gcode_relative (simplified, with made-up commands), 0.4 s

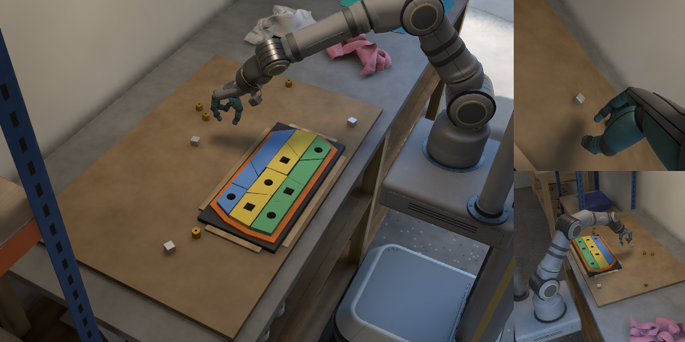R 552 256 928, 0 0 -100, 99 14 0, 15, tips 13 19 104, 13 57 105, 5 37 62. Base. Camera -33 1183 1798, 34 -64 -69, -88 -48 1

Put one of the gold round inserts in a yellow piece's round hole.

G91 G1 X75.2 Y-46.6 Z-7.2 A0.0 B0.2 C4.0 S16.8
M100 (thumb) 0.0 -1.3 0.3
M100 (index) -0.2 2.5 0.7
